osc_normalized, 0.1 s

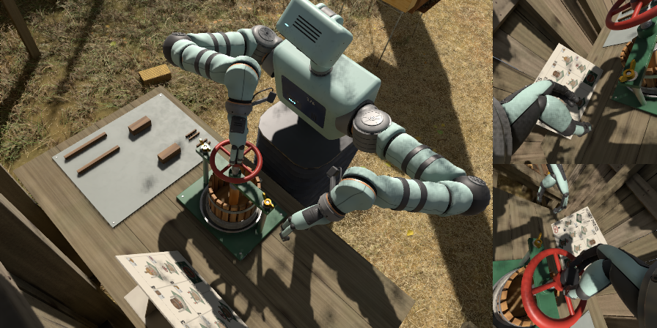R 486 56 302, 0 0 -100, 77 64 0, 31, tips 7 17 104, 19 61 105, 3 61 105. L 507 296 259, -1 0 -100, -93 37 1, 43, tips 13 -12 105, 17 -67 105, 4 -67 105. Base. Camera 871 414 1042, -43 -36 -83, -73 68 8

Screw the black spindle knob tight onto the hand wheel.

[0.003, 0.003, 0.015, 0.000, 0.000, 0.000, 0.10, 0.001, -0.008, 0.000, 0.000, 0.014, 0.001, 0.000, 0.014, 0.001, 0.000, 0.000, 0.000, 0.000, 0.000, 0.000, -0.09, 0.000, 0.000, 0.000, 0.000, 0.000, 0.000, 0.000, 0.000, 0.000, 0.000, 0.000, 0.000]
